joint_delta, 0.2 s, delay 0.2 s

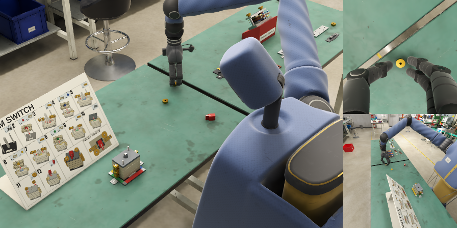R joints 122 43 -131 95 -70 20 -7, 812 -393 37, 0 0 -100, -81 59 0, 32, tips 0 -28 177, 15 27 178, -15 26 178. Torso joints 558. Base. Camera -477 835 1236, 57 -54 -62, -69 -73 0

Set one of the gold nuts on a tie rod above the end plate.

R492504502502506493509501t500500500i500500500m500500500 B500500500
